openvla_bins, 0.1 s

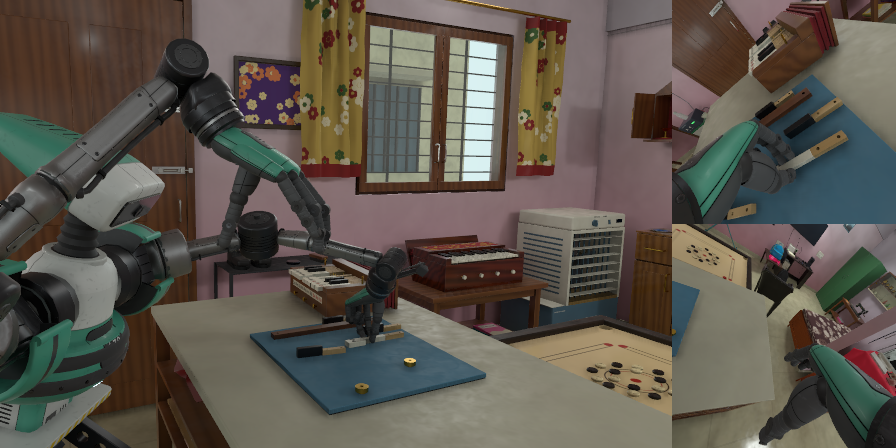R -78 19 653, -2 99 14, 100 3 -7, 96, tips 15 -12 123, 21 106 124, 4 106 125, -13 107 122, -28 104 102. L 79 266 1290, -1 99 14, 51 12 -85, 9, tips 15 -33 125, 24 -56 126, 7 -58 126, -10 -41 66, -21 -39 59. Base. Camera 466, 2 -99 -13

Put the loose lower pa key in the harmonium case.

128 128 128 128 128 128 255 128 128 128 128 128 128 128 128 128 128 128 128 128 128 128 127 127 128 128 128 128 0 128 128 128 128 128 128 128 128 128 128 128 126 128 128 126 128 128 128
